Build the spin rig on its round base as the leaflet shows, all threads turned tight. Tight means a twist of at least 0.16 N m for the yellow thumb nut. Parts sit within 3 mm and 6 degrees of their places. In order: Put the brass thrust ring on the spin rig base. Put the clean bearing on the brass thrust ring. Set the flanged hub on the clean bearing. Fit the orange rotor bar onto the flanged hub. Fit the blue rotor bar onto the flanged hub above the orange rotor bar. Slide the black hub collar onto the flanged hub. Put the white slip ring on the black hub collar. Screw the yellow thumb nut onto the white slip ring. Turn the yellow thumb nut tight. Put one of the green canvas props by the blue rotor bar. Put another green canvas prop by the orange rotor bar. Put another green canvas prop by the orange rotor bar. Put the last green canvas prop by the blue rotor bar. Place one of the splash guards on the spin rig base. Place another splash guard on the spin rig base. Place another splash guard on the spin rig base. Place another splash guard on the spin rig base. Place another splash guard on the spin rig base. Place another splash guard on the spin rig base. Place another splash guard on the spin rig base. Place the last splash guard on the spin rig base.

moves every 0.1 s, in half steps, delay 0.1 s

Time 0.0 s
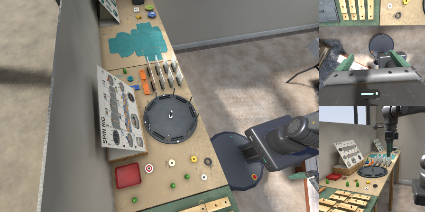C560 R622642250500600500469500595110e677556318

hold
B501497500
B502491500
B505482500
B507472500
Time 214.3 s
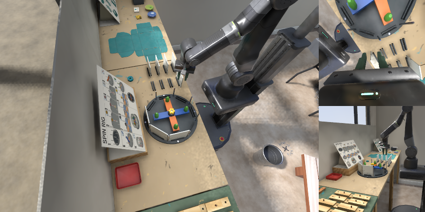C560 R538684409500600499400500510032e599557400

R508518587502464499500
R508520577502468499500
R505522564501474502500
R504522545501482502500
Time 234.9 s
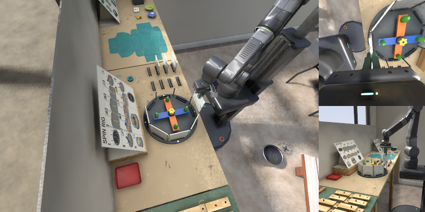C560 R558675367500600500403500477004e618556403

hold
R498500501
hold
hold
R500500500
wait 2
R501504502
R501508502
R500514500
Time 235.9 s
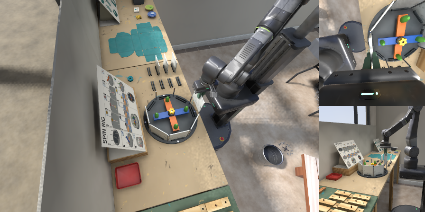C560 R558676367500600500403500477004e617556402

R500522500
R500536500
R501548502
R500558500
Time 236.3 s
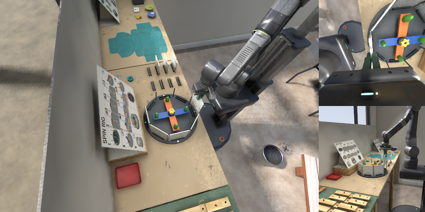C560 R558683367500600500403500477004e611556396

R500562500
R500554500
R501544502
R501532502
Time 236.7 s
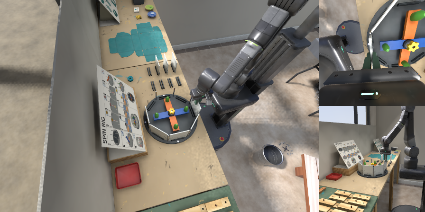C560 R558695367500600500403500477004e601558386

R501522502
R500516500
R500516500
R501514502
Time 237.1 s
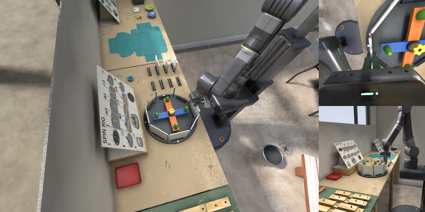C560 R558701367500600500403500477004e596560381

R501510502
hold
hold
hold
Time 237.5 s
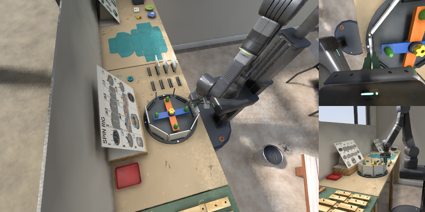C560 R558702367500600500403500477004e595560380

hold
R500502500502500499510
R500502500502500499507
hold
hold
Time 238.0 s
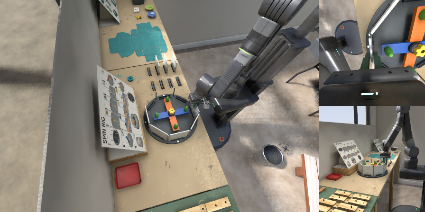C560 R558703367501600501403501477011e595560380

hold
R501498502
hold
hold
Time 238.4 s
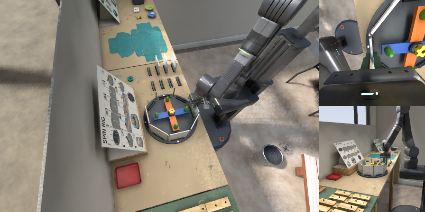C560 R558702367500600501403501477011e595560380

hold
hold
hold
hold
